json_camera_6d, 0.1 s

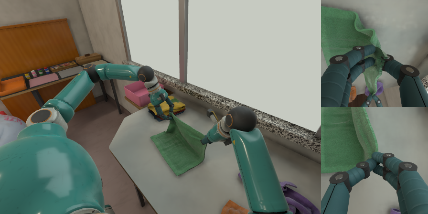R 188 127 634, -9 40 91, 88 -39 26, 0, tips 0 -5 146, 12 4 147, -12 3 146. L 44 45 789, 46 80 39, 73 -59 35, 0, tips 0 7 147, 12 -7 148, -12 -6 148. Base. Camera 598, -8 -83 -56
{"right": {"position": [0.188, 0.127, 0.634], "rotation": [-0.464, -0.828, 0.317, 0.881, -0.393, 0.263], "gripper": 0.000, "thumb": [0.000, -0.005, 0.146], "index": [0.012, 0.004, 0.147], "middle": [-0.012, 0.003, 0.146]}, "left": {"position": [0.044, 0.045, 0.789], "rotation": [-0.507, -0.123, 0.853, 0.729, -0.589, 0.349], "gripper": 0.000, "thumb": [0.000, 0.007, 0.147], "index": [0.012, -0.007, 0.148], "middle": [-0.012, -0.006, 0.148]}, "base": [0.000, 0.000, 0.000]}

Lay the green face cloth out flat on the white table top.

{"right": {"position": [0.209, 0.132, 0.657], "rotation": [-0.449, -0.830, 0.330, 0.886, -0.366, 0.284], "gripper": 0.000, "thumb": [0.000, 0.008, 0.139], "index": [0.012, -0.008, 0.141], "middle": [-0.012, -0.006, 0.142]}, "left": {"position": [0.065, 0.050, 0.811], "rotation": [-0.518, -0.116, 0.847, 0.733, -0.571, 0.370], "gripper": 0.000, "thumb": [0.000, -0.003, 0.142], "index": [0.012, 0.001, 0.144], "middle": [-0.012, 0.001, 0.145]}, "base": [0.000, 0.000, 0.000]}
